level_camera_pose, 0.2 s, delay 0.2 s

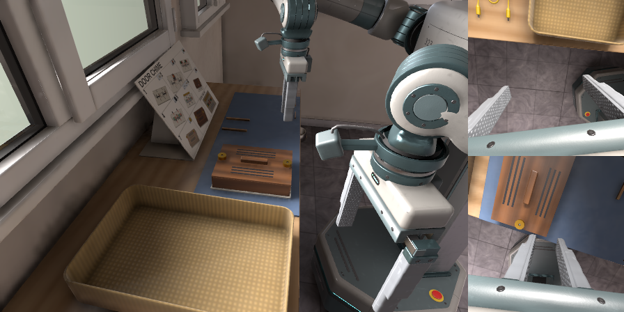R 147 404 742, 0 100 0, -1 0 100, 37. L 185 376 258, 0 100 0, -6 0 100, 128. Base. Camera 1351, 0 60 80, 100 0 0
R537601435500600500499500600037 L546594315500600500494500600128 B500500500

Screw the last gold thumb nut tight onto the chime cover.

done
